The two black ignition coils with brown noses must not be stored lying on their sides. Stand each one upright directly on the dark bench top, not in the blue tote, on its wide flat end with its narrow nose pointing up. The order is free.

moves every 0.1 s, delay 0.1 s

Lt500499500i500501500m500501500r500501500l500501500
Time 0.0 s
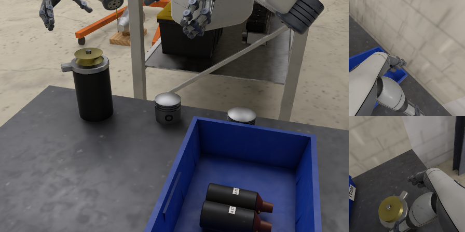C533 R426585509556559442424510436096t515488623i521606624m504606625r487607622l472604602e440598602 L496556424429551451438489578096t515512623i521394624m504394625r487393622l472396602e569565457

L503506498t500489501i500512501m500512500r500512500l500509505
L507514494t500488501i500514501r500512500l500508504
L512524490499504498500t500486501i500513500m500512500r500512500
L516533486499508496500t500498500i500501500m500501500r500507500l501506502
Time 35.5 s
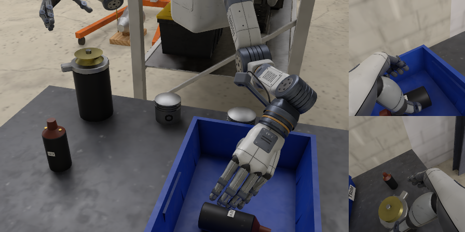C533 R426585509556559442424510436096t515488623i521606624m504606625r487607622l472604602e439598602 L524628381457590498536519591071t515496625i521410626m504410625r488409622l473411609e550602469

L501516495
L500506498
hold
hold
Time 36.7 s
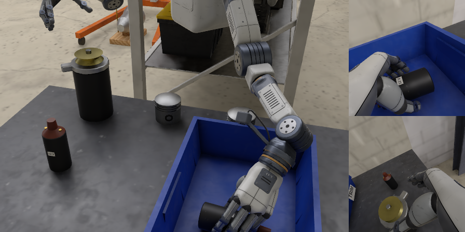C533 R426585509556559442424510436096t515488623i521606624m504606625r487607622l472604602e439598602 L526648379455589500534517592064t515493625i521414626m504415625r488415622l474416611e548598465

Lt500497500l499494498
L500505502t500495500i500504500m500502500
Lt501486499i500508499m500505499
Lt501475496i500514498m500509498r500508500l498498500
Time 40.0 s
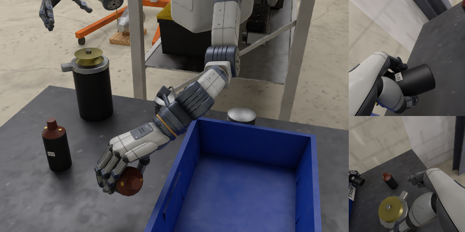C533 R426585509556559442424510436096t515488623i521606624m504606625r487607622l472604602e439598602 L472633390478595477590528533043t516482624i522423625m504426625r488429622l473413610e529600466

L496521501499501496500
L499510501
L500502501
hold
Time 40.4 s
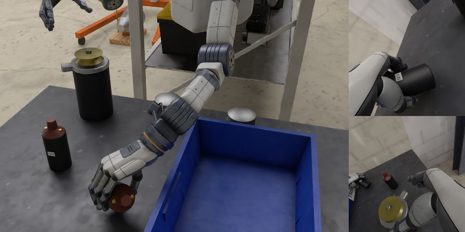C533 R426585509556559442424510436096t515488623i521606624m504606625r487607622l472604602e439598602 L469644390485596476593522530043t516482624i522423625m504426625r488429622l473413610e526599466

hold
Li498528493m500514495l500501500
hold
L500497501
hold
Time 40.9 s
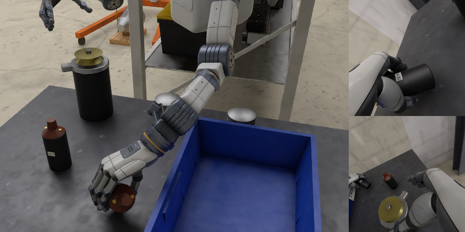C533 R426585509557559442424510436096t515488623i521606624m504606625r487607622l472604602e439598602 L469644390485596476593522530043t516482624i521422625m504426625r488429622l473414610e526600466

L500497501
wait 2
L500499500
L500501500
L500502500
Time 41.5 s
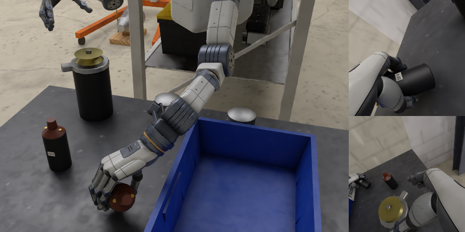C533 R426585509557559442424510436096t515488623i521606624m504606625r487607622l472604602e439598602 L469644390485596476593522530043t516482624i520422625m503426625r488429622l473414610e526600466

L500503501
L500503501
L501504500
L501504500
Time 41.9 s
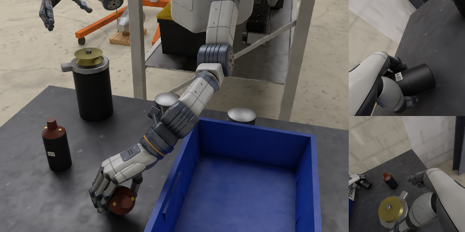C533 R426585509557559442424510436096t515488623i521606624m504606625r487607622l472604602e439598602 L469646390485596476593522530043t516481624i520422625m503426625r488429622l473414610e526600466

L500497501
Lt502458484m501514494r500506498l500501500
hold
hold
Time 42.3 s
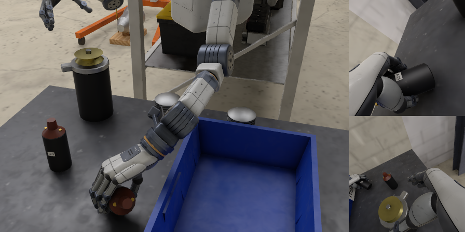C533 R426585509557559442424510436096t515488623i521606624m504606625r487607622l472604602e439598602 L469646390485596476593522530042t516481624i520422625m503426625r488429622l473414610e526600466

hold
hold
L499498502493500496500
L498497505487500493500
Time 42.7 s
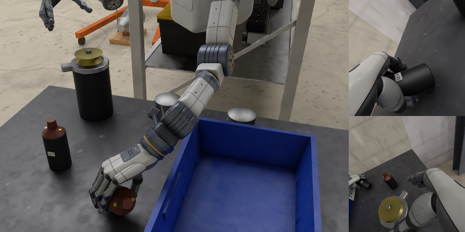C533 R426585509557559442424510436096t515488623i521606624m504606625r487607622l472604602e439598602 L469646390486596475593522530042t516481624i520422625m503426625r487429622l473415610e526600466

L497498508485500491500
L496499508484500491500
L496501508483500490500t500458484l500501500
L496502508483500490500
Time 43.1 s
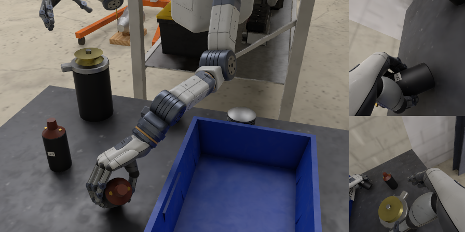C533 R426585509557559442424510436096t515488623i521606624m504606625r487607622l472604602e439598602 L468645393497589454595516525042t516481624i520422625m503426625r487429622l473415610e528606473

L496503508483500490500
L496504508484500490500
L497505508484500490500e494512520
L497506507484500490500e492511521
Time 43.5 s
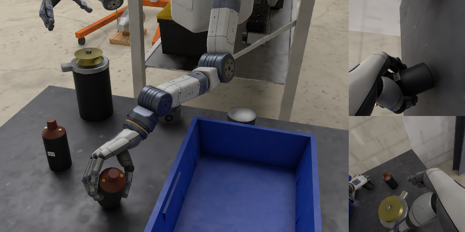C533 R426585510557559442424510436096t515488623i521606624m504606625r487607622l472604602e439598602 L466644395508574433597509522041t514481624i520423625m503426625r487429622l473415610e528612480

L498508507483500490500e492509521
L498509507484500490500e491508521
L499509506486500490500e492506517
L499509504488500492500e495504512
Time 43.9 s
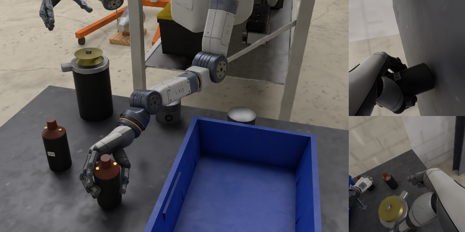C533 R426585510556559442424510436096t515488623i521606624m504606625r487607622l472604602e439598602 L464645398517554417598502521041t513480624i520423625m503427624r487430621l473415610e525616489

L500507502492500495500t505459485l500502500e497502507
hold
hold
hold
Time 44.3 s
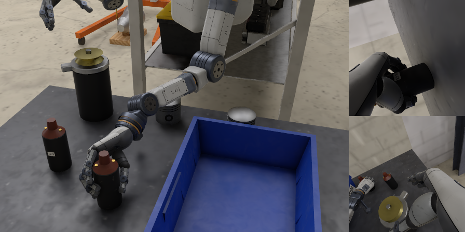C533 R426585510556559442424510436096t515488623i521606624m504606625r487607622l472604602e439598602 L464645399519544412598499521040t513480624i520423625m503427624r487431621l473417609e523617493

L500499500500500500500
hold
hold
hold
L500499501
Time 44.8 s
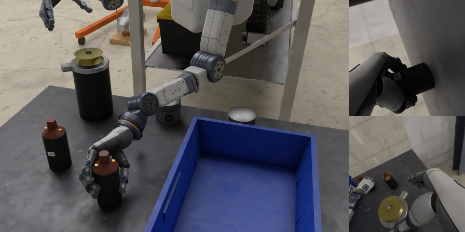C533 R426585509557559442424510436096t515488623i521606624m504606625r487607622l472604602e439598602 L464645399519544412598499521040t513480624i520423625m504427624r487431621l473417609e523617493

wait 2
L500499500
L500500500t503470492i500520496m501509498r500502500l500501500
Lt501491498i500506499m500503499r500501500
Lt500501500i500499500m500499500r500499500l500499500
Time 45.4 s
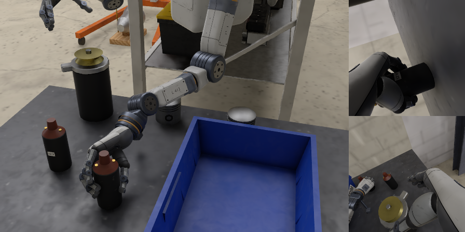C533 R426585509556559442424510436096t515488623i521606624m504606625r487607622l472604602e439598602 L464645399519544412598499521041t514481624i520423625m504427624r487431622l473417609e523617493

Lt500503500i500497500m500497500r500496500l500496500
Lt500505500i500495500m500495500r500493500l500494500
Lt500512500i500488500m500487501r500486500l500492498
Lt501509500i500493500m500491501r500488500l500495499
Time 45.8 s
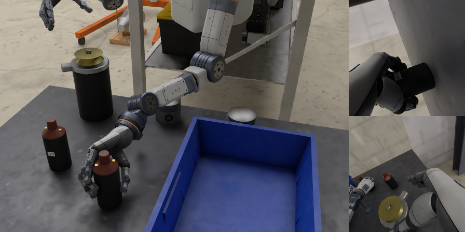C533 R426585509557559442424510436096t515488623i521606624m504606625r487607622l472604602e439598602 L464644399519544412598499521051t514486624i520418625m504422624r487425622l472411609e523617493

Lt501505500i501499500l500498499
L500501501t501506500i501497500m500494500r500492500l501495498
L499499508501500499500t500507500i501494500m500492500r500491500l500493497e505501500
L497496515t500506500l500497499e509503502
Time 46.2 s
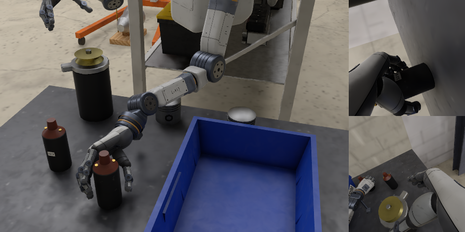C533 R426585509557559442424510436096t515488623i521606624m504606625r487607622l472604602e439598602 L464645399519544412598499521070t515496624i521411625m504411625r487411622l473405607e523617493

L496489523501500499500i500498500l500501501e512504504
L494482528e514503503
L493473529501500500500e511501501
L494467526503500500500e504501501
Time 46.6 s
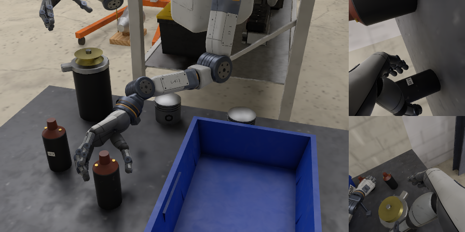C533 R426585509557559442424510436096t515488623i521606624m504606625r487607622l472604602e439598602 L461639410519545413598498520078t515500624i521407625m504407625r487406622l473405607e528618495

L494462523507500501500
L494459520510500502500
L495458518511500502500
L495459518511500502500e486490482
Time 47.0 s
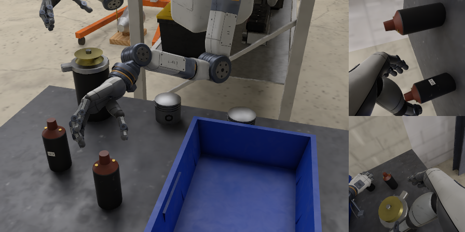C533 R426585509557559442424510436096t515488623i521606624m504606625r487607622l472604602e439598602 L459623420518555418598498520079t515500624i521407625m504407625r487406622l473405607e528618494

L496463516509500502500e486489482
L496467514507500501500
L497475511
L498483508
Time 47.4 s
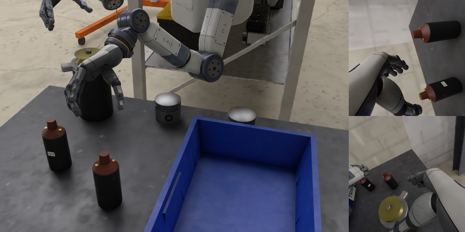C533 R426585509556559442424510436096t515488623i521606624m504606625r487607622l472604602e440598602 L457608427517565425598498520079t515500624i521407625m504407625r487406622l473405607e521614488

L499491504501499500500
hold
hold
hold
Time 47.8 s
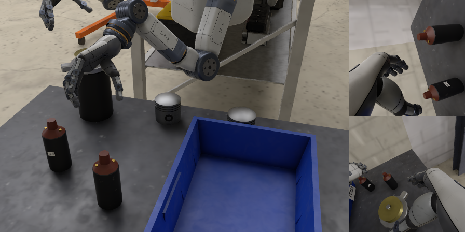C533 R426585509556559442424510436096t515488623i521606624m504606625r487607622l472604602e440598602 L457605428517565426598497521079t515500624i521407625m504407625r487406622l473405607e518613487

hold
hold
hold
L499500500
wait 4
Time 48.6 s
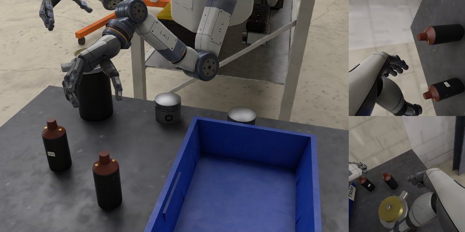C533 R426585509557559442424510436096t515488623i521606624m504606625r487607622l472604602e440598602 L457605428517565426598497521079t515500624i521407625m504407625r487406622l473405607e518613487

hold
hold
hold
hold
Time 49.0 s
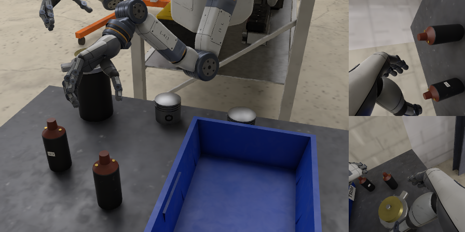C533 R426585509557559442424510436096t515488623i521606624m504606625r487607622l472604602e440598602 L457605428517565426598497521079t515500624i521407625m504407625r487406622l473405607e518613487

hold
hold
hold
hold
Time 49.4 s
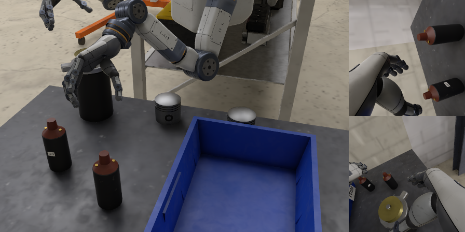C533 R426585509557559442424510436096t515488623i521606624m504606625r487607622l472604602e440598602 L457605428517565426598497521079t515500624i521407625m504407625r487406622l473405607e518613487

done
